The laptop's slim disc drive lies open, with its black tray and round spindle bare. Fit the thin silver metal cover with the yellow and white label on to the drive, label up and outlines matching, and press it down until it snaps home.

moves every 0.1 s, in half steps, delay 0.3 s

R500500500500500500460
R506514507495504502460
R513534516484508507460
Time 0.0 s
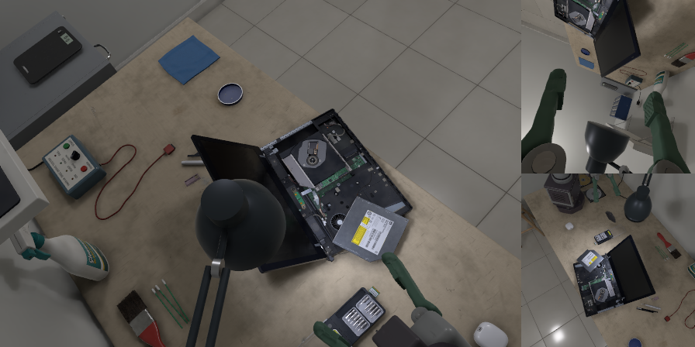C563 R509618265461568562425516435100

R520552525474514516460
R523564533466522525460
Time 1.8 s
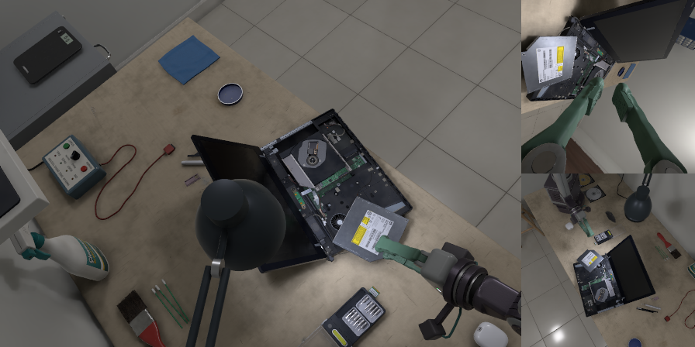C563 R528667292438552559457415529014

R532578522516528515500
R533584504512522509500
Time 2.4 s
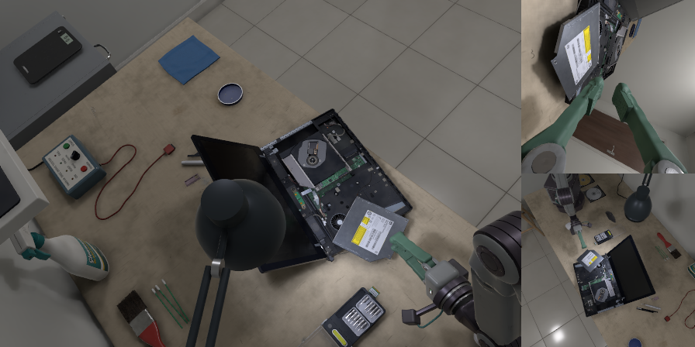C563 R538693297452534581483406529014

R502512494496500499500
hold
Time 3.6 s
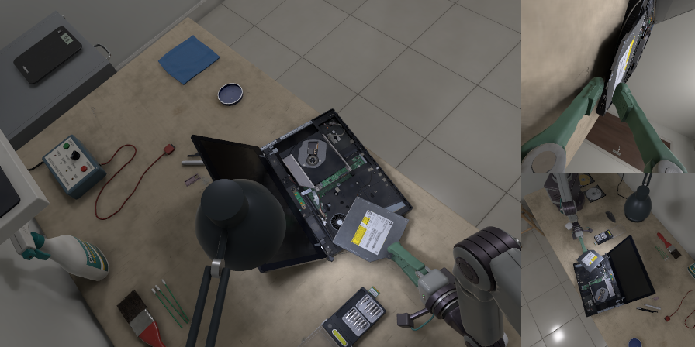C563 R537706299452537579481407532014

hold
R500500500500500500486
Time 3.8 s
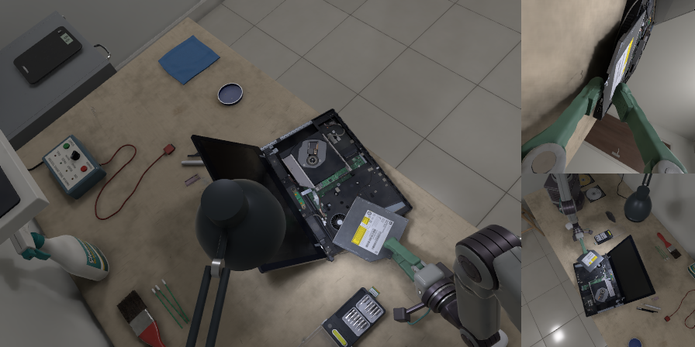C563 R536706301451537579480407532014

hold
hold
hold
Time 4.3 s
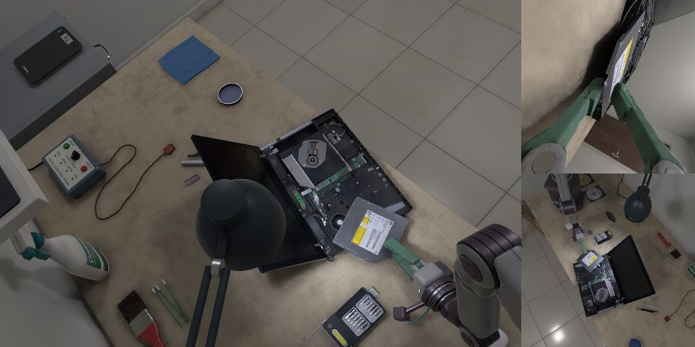C563 R536706301451537579480407532001

hold
hold
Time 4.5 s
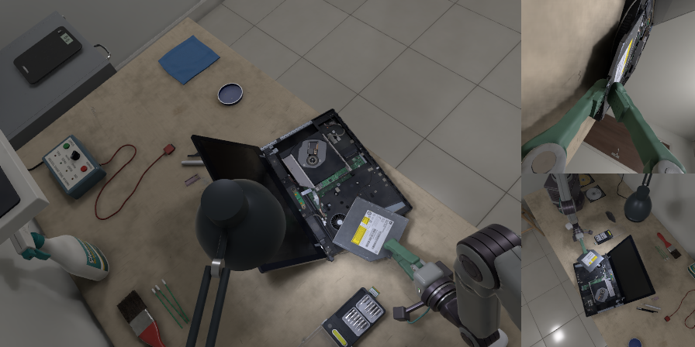C563 R536706301451537579481407531000

R503500499
R501484498
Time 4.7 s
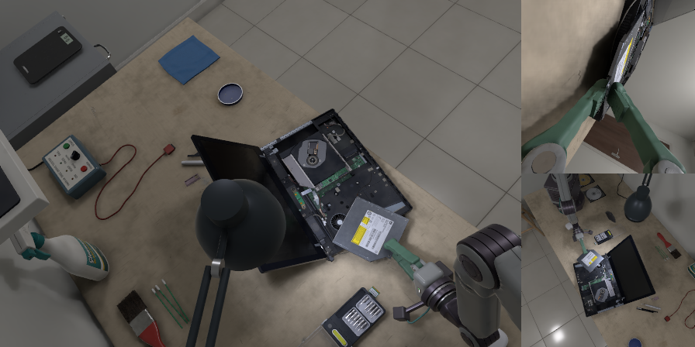C563 R536706301451537579481407532000

R500464500
R499442502500502500500
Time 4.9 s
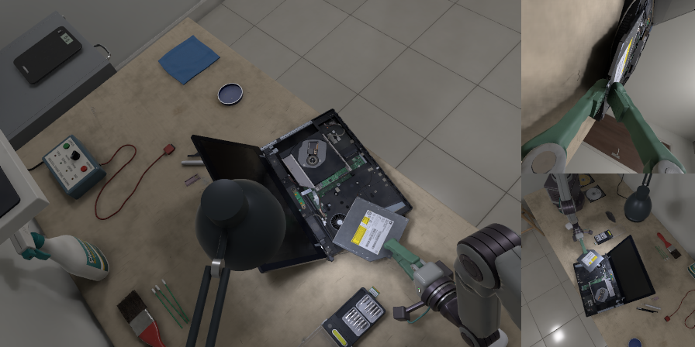C563 R536705301451537579481407532000

R498428506500506500500
R484430519500512500500
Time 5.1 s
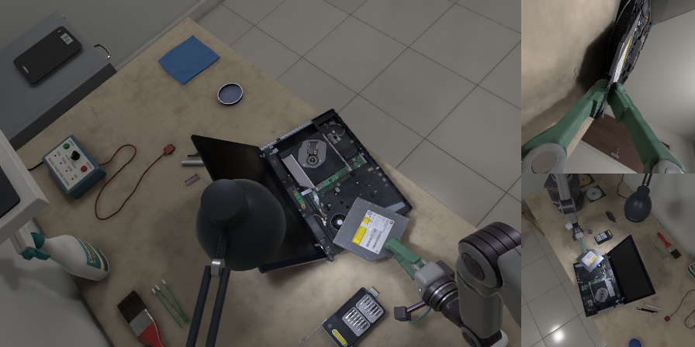C563 R536702301451537579480407532000

R468440537502518501500
R457466554504524501500
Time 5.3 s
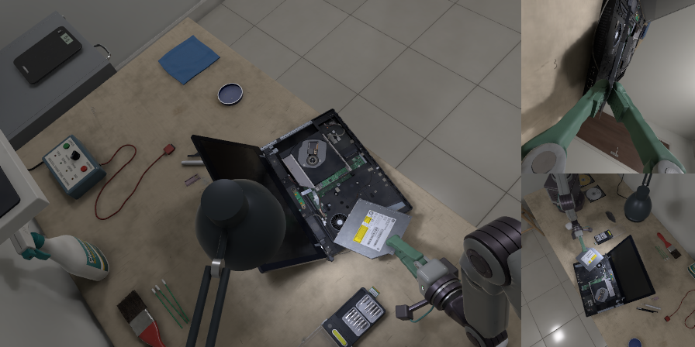C563 R536694301453538580481407533000

R449490564504526501500
R444500566502528501500
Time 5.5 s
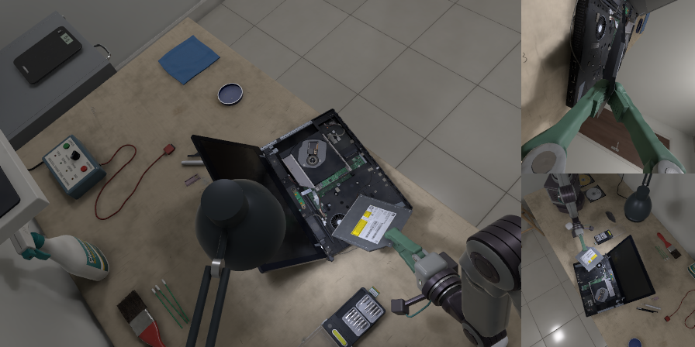C563 R531687307460537584484407534000

R444502566502528501500
R444504566502528501500
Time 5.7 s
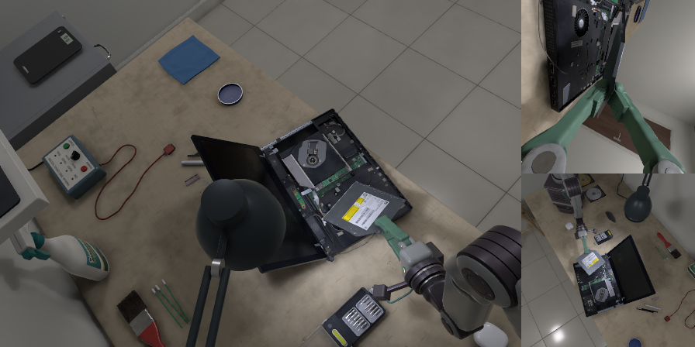C563 R526686314468536588488407534000

R444506564502526501500
R446506560500522500500
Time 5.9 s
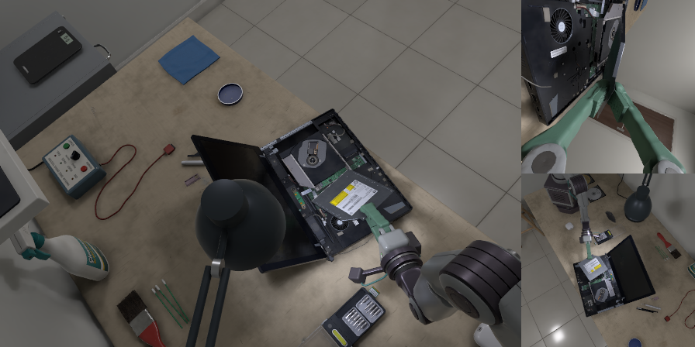C563 R521686320476536590491407534000

R452504556500516500500
R461504543500510500500
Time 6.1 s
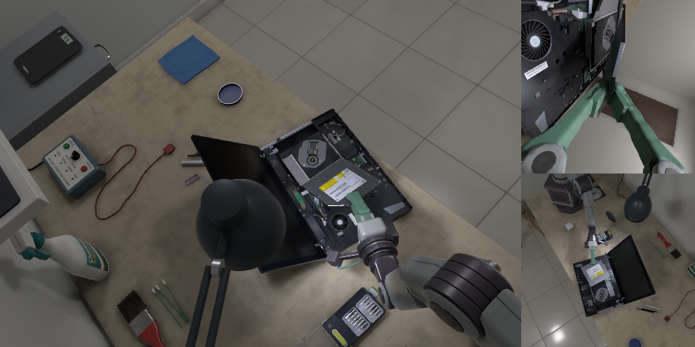C563 R515687327485535593495406534000

R475504529501506498500
R488502514
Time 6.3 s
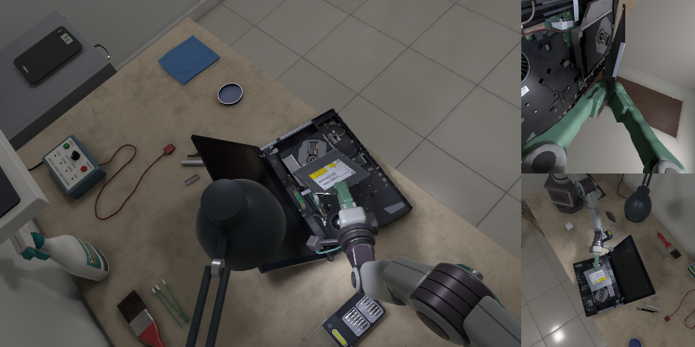C563 R509687333491535593497406535000

hold
hold
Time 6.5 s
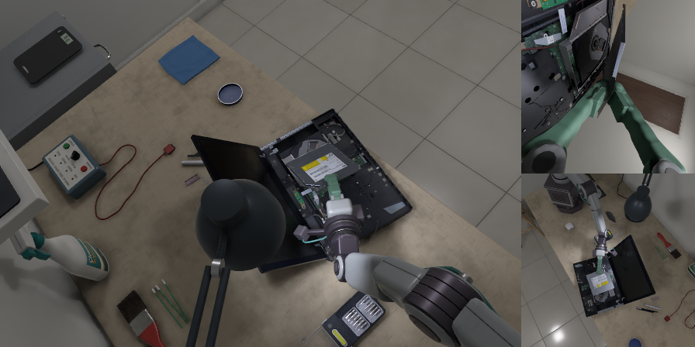C563 R506688336494535593498406535000

hold
R505512498502502501500
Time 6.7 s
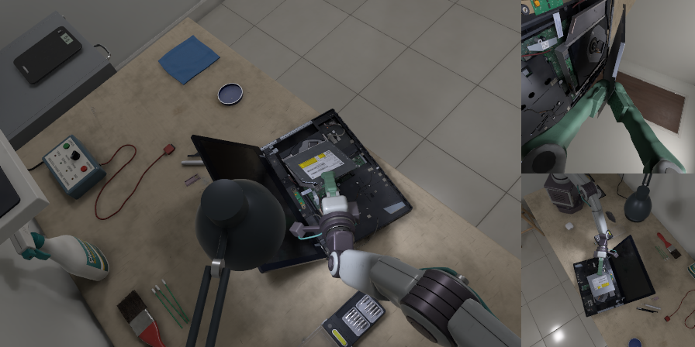C563 R506688337494535594498406535000

R509524495
R507528492
R503530493
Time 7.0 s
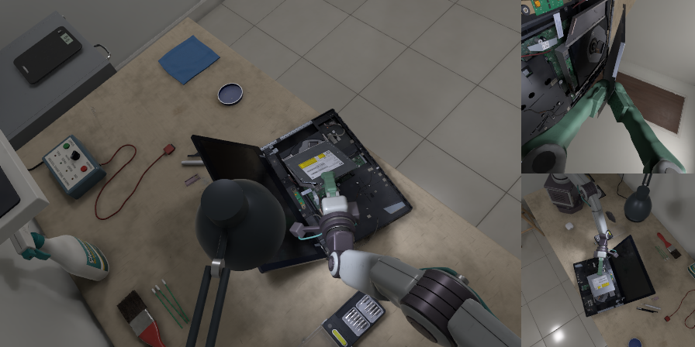C563 R506688337494535594498406535000

R501532492
R501530492
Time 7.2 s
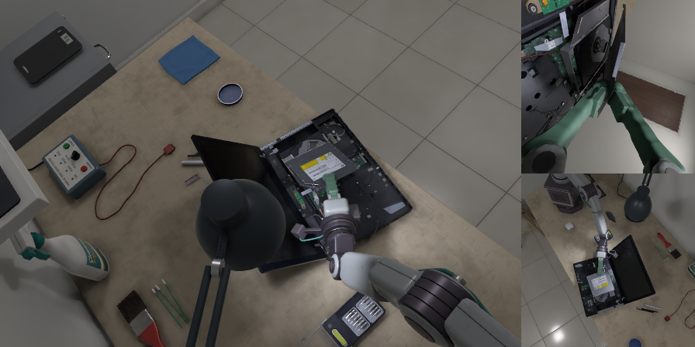C563 R507691336495534594498406534000

R500530496
R499528497
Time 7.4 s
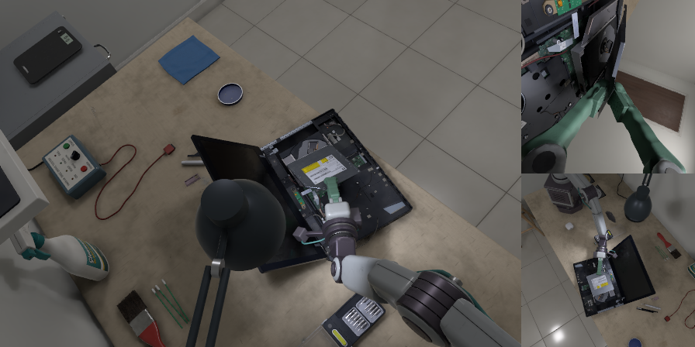C563 R507694335495534594498406534000

R501518498
hold
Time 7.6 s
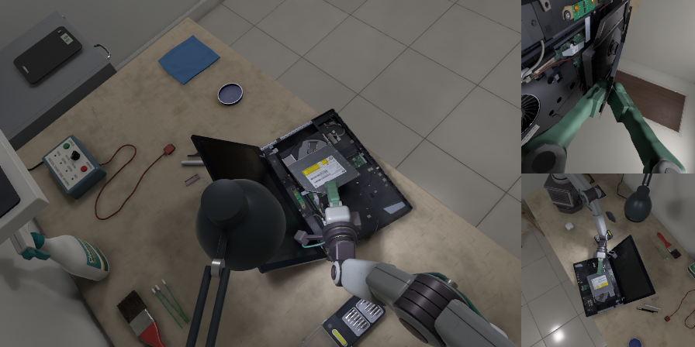C563 R507698334495534594498406534000

hold
R500500500
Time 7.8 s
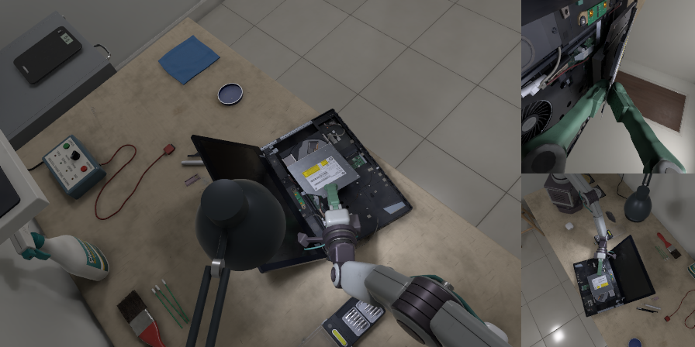C563 R507700334495533594498406533000

R500500500498502499510
R500500500500502500508
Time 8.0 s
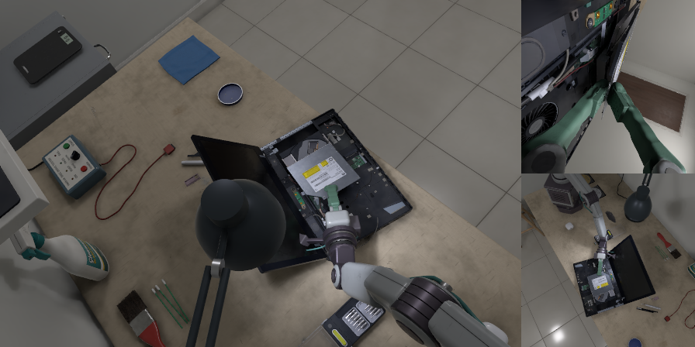C563 R507700334494534594498406534000

hold
hold
R500500500
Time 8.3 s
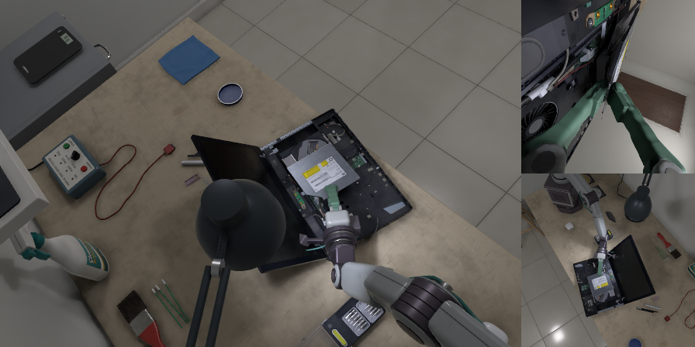C563 R507700334495534594498406534015

R500506500
R501512498
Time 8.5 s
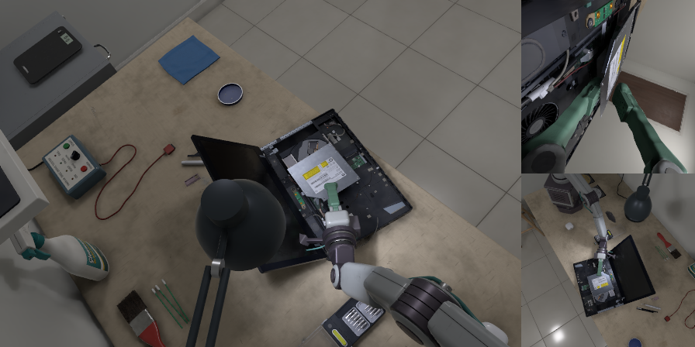C563 R507700334495534594498406533014

R504510489
R506502479
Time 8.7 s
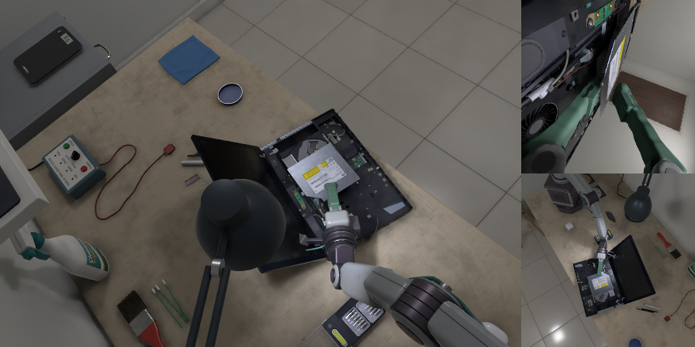C563 R507701334495534594498406534014

R507498477
R506500479
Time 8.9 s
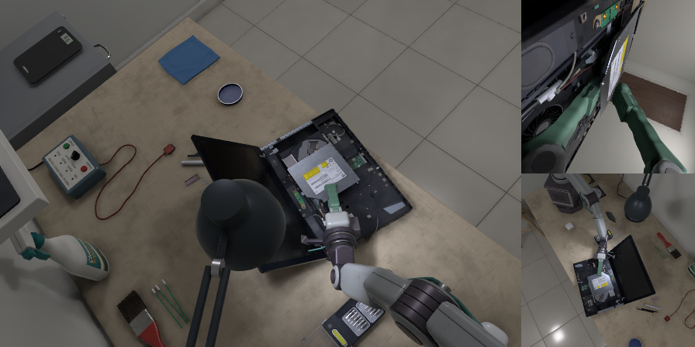C563 R508702333495534594498406534014

hold
R500500496
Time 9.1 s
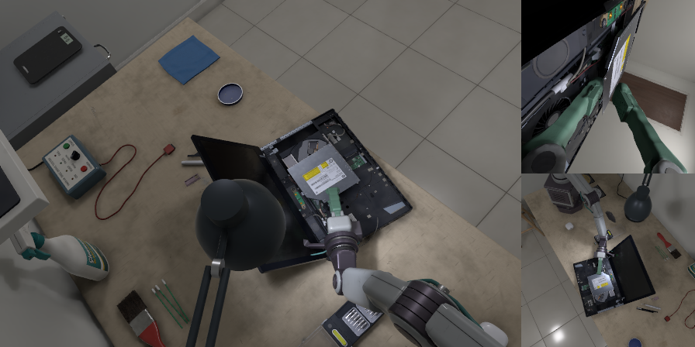C563 R508702330495534594498406534014

hold
hold
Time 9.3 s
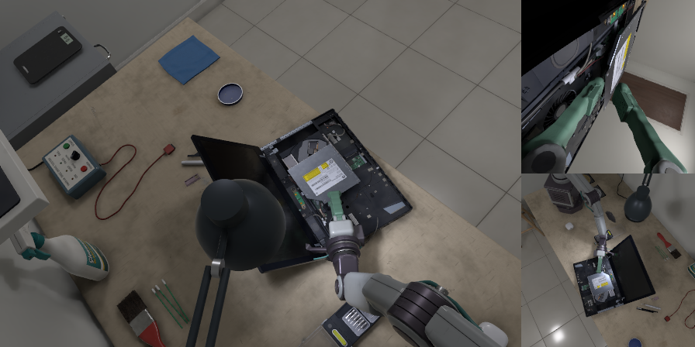C563 R509702329495534594498406534014

R503500497
R505500493
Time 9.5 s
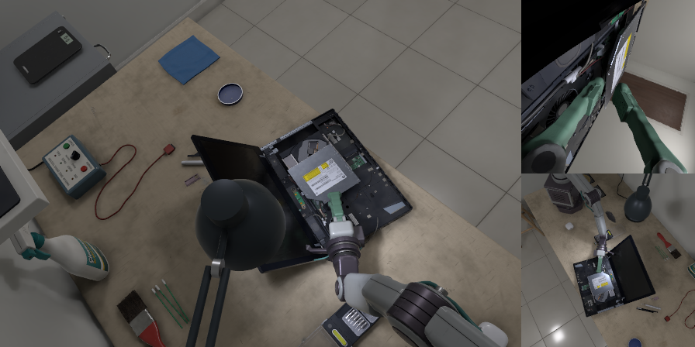C563 R509702329495534594498406534014

R502500494
hold
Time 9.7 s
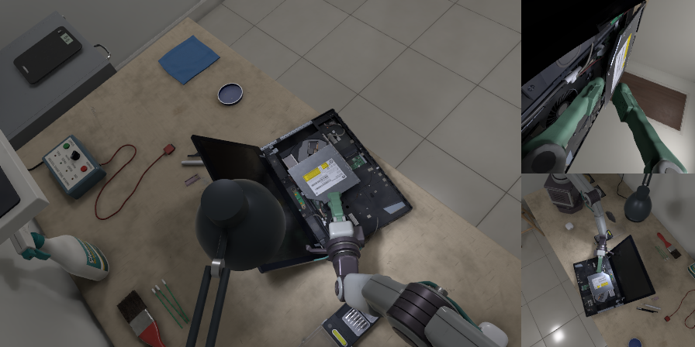C563 R509702328495534594498406534014

hold
R496500499498488499486
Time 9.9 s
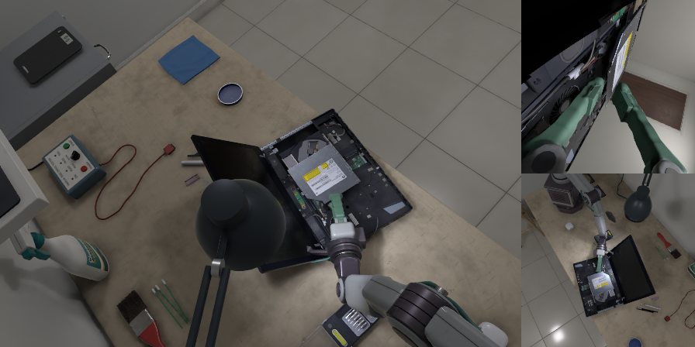C563 R509702328495534594498406534014

R493500495496478500500
R493500495494476500500
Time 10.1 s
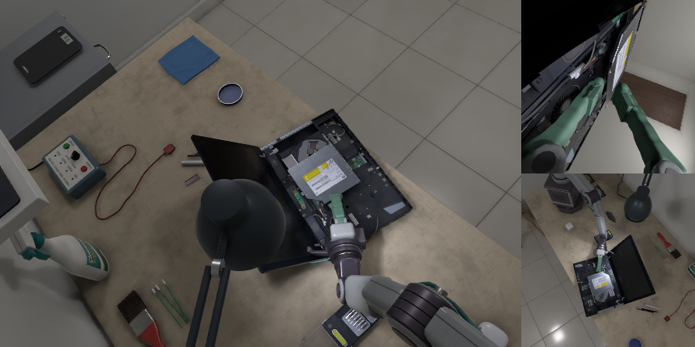C563 R509702328494534594498406534014

R493502495494478500500
R496500505498486499500
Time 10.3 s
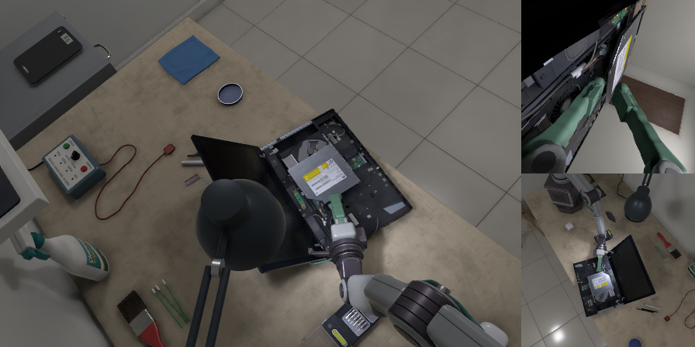C563 R508702327487535593496406535001

R500500517500494500500
R500500522
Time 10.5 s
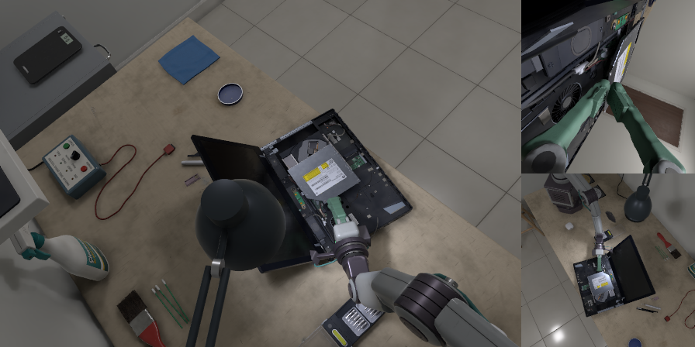C563 R508702327480537591492407536000

R501500520
R501500520
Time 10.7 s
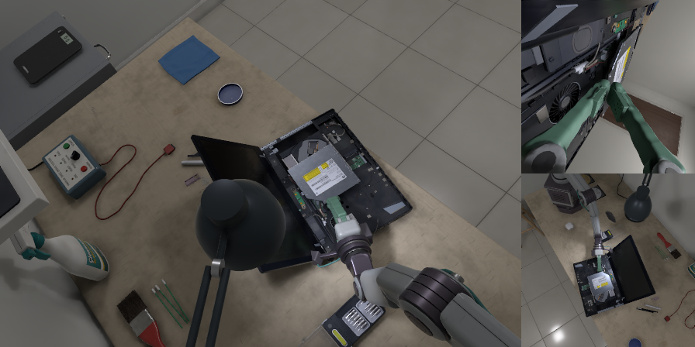C563 R508702329477537590491407536000

R501500520
R500500522
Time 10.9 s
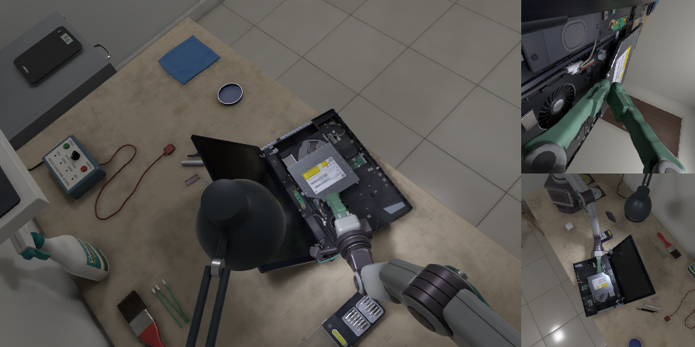C563 R508702331477537590491407536000

R501500520
R502500512
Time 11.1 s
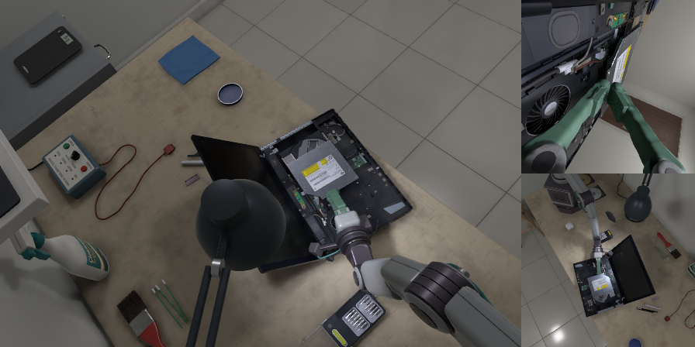C563 R508702333477537590491407536000

hold
hold
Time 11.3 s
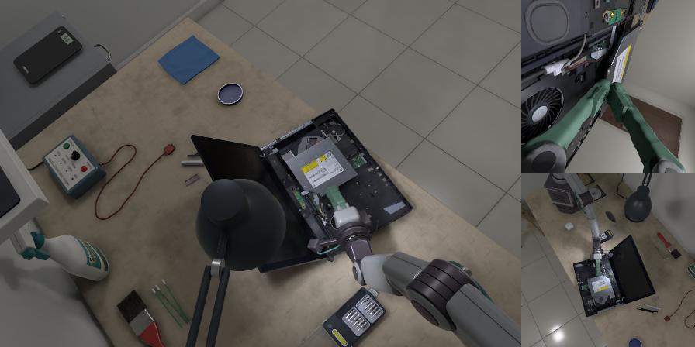C563 R508702335477537590491407536000

hold
R505502493504506501514
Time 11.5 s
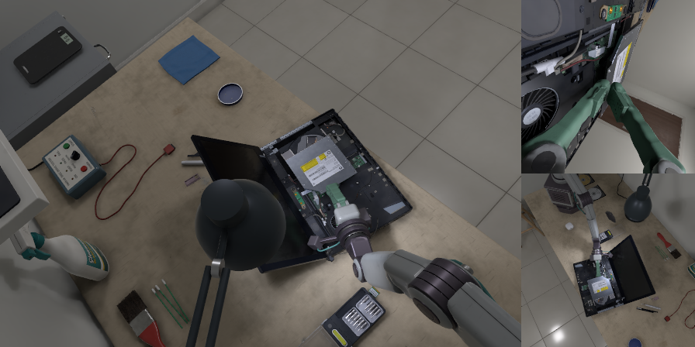C563 R508702336477537590491407536000

R512502487506512500500
R509502488
R504500495502504501500
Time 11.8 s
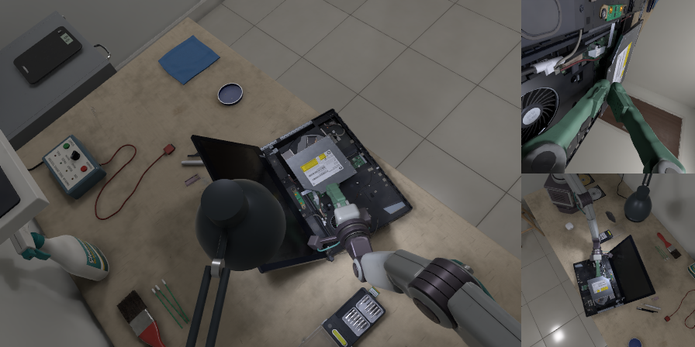C563 R508702335478537590492407536000

R500500500
hold
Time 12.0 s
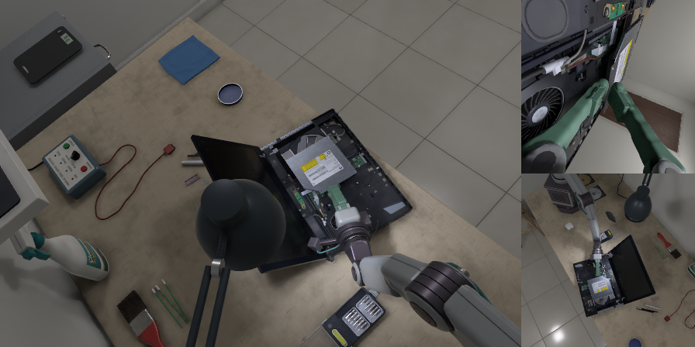C563 R509703334482535592493406534014

hold
hold
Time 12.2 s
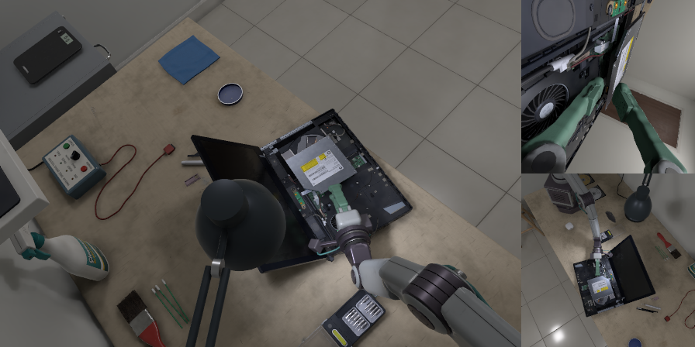C563 R510703334483534592494406534014

R497500514
R493500529
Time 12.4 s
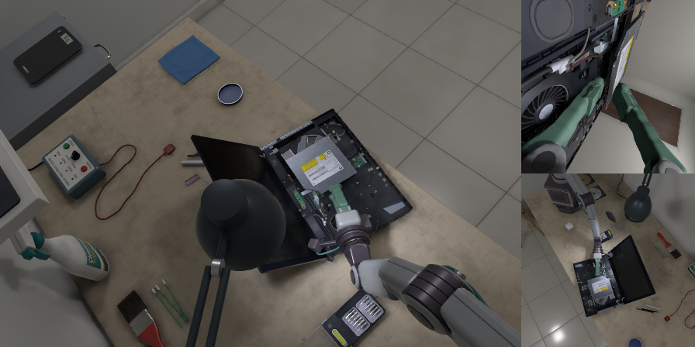C563 R510703334483534592494406534014

R494500532
R495500524
R499500513
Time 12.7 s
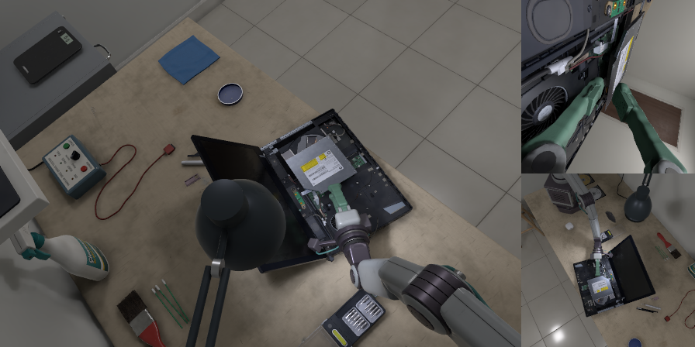C563 R509703336483534592494406534014

R500500504
hold
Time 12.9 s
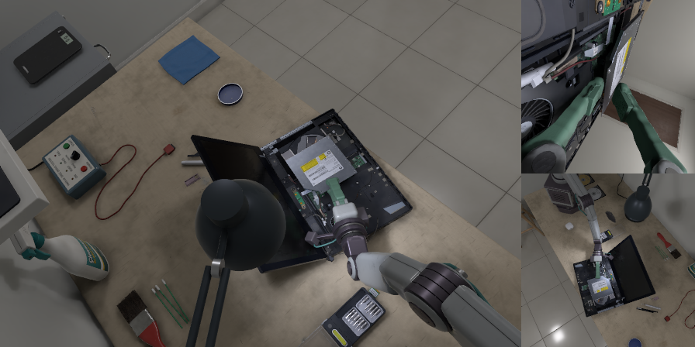C563 R508703339483534592494406534014

hold
R500500500500498500486
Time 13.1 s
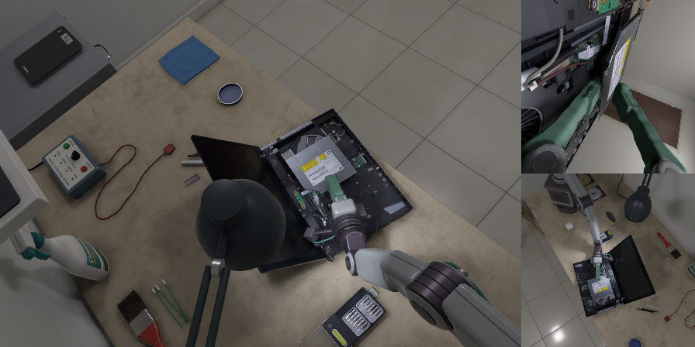C563 R508703340483534592494406534014

hold
hold
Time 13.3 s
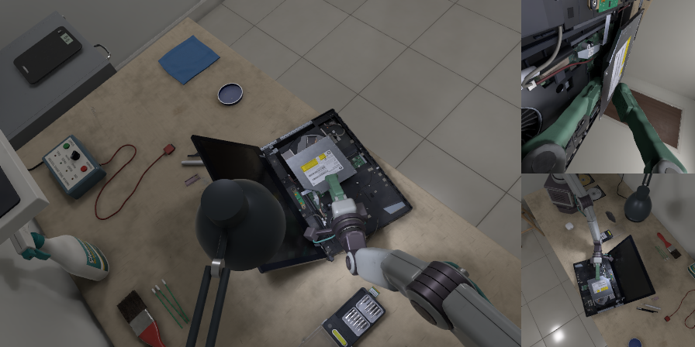C563 R508703340483534592494406534014

hold
hold
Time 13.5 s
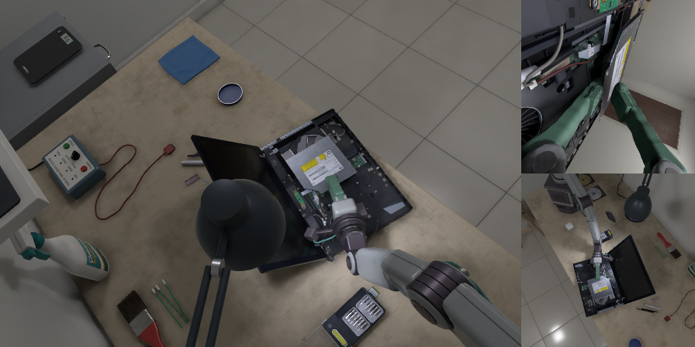C563 R508703340482534592494406534001

hold
R501498498
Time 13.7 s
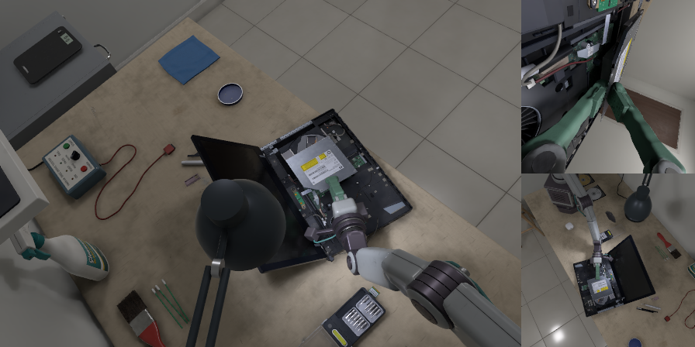C563 R508702340482534592494406533000

R500484500
R499468502
R497452507
